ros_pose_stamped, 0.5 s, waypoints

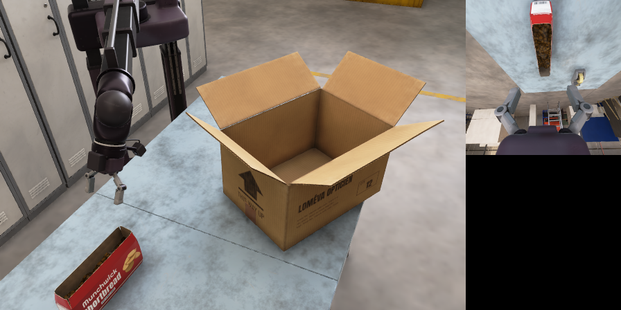R 983 -192 1101, 31 -33 -89, 74 67 1, 70. Camera 1661 -111 1687, -75 24 -61, 33 94 -3
pose: {position: {x: 0.9833, y: -0.1915, z: 1.1005}, orientation: {x: 0.394, y: 0.888, z: -0.092, w: 0.217}}
gripper: {position: 0.0698}

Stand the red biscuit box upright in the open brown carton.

pose: {position: {x: 0.9834, y: -0.1913, z: 0.9727}, orientation: {x: 0.397, y: 0.894, z: -0.082, w: 0.192}}
